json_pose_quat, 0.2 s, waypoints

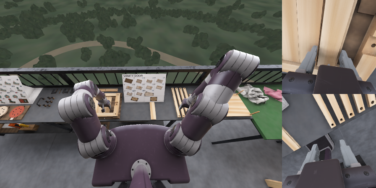R 303 -359 195, 1 0 -100, -33 -94 0, 53. L 406 330 38, 0 8 -100, -2 -100 -8, 57. Base. Camera 11 -2 905, 53 -1 -85, -3 -100 0
{"right": {"position": [0.303, -0.359, 0.195], "rotation": [0.001, -0.986, 0.169, -0.004], "gripper": 0.053}, "left": {"position": [0.406, 0.330, 0.038], "rotation": [0.040, -0.999, 0.010, -0.002], "gripper": 0.057}, "base": [0.000, 0.000, 0.000]}

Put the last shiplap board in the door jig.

{"left": {"position": [0.427, 0.331, 0.039], "rotation": [0.039, -0.999, 0.010, -0.002]}}
